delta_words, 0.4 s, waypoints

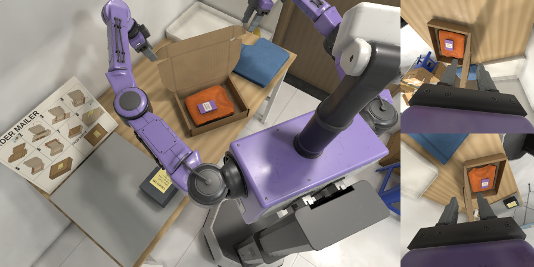R 190 750 892, -34 93 -15, 37 -2 -93, 45. L -199 749 737, 35 93 13, -37 2 93, 45. Base. Camera 1867, -1 89 46, 100 1 0

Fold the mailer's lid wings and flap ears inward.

R left 30 down 80 near 11 L right 30 down 81 away 12 B500500500
